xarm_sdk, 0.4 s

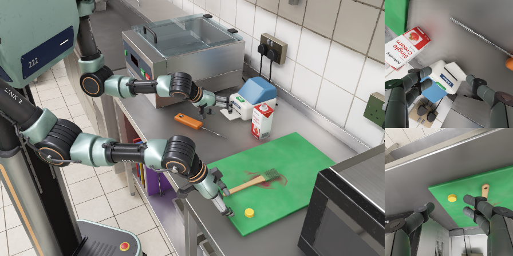R 660 -96 971, 46 26 -85, -50 87 -1, 49, tips 0 -33 146, 12 32 147, -12 32 147. L 539 343 971, 48 55 -69, -86 13 -50, 58, tips 0 38 145, 12 -37 147, -12 -37 146. Camera 769 -733 1706, -24 76 -60, 95 30 -1
right.set_servo_cartesian([659.7, -95.9, 970.7, -179.6, 32.1, -149.9])
right.set_gripper_position(327)
right.move_thumb(0.0, -33.4, 145.8)
right.move_index(11.5, 32.4, 146.6)
right.move_middle(-11.5, 32.1, 146.7)
left.set_servo_cartesian([539.0, 342.9, 971.2, -144.2, 32.2, -77.3])
left.set_gripper_position(390)
left.move_thumb(0.0, 38.2, 145.4)
left.move_index(11.5, -36.7, 146.6)
left.move_middle(-11.5, -36.6, 146.3)

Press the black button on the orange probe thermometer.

right.set_servo_cartesian([659.8, -95.8, 970.6, -179.6, 32.1, -149.9])
right.set_gripper_position(329)
right.move_thumb(0.0, -33.6, 145.8)
right.move_index(11.5, 32.8, 146.8)
right.move_middle(-11.5, 32.2, 146.9)
left.set_servo_cartesian([499.0, 342.7, 967.0, -146.9, 19.6, -66.2])
left.set_gripper_position(415)
left.move_thumb(0.0, 39.6, 145.1)
left.move_index(11.5, -38.8, 146.5)
left.move_middle(-11.5, -39.0, 146.1)
